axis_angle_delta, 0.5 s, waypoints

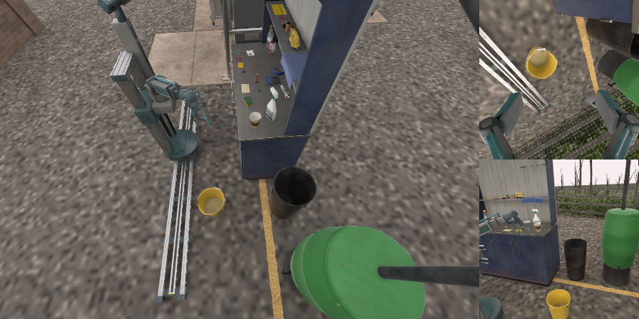R 452 -448 1023, 21 -27 -94, 88 -37 31, 96. Base. Camera 676 -1392 2069, 2 51 -86, 100 -8 -2

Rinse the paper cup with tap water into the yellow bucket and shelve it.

position: 12.3 7.2 2.9; rotation: -0.46 0.04 0.89 45.5
